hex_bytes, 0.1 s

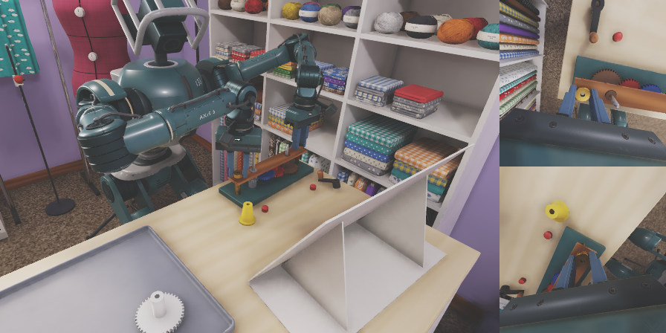R -13 434 703, 0 100 1, -100 0 8, 25. L 170 434 879, -1 100 -2, -74 -2 -67, 25. Base. Camera 520, 2 51 86, 100 -4 0

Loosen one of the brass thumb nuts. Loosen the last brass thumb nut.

7FE8057FF7F8800524FFF8018067FE802802526FFF800800800
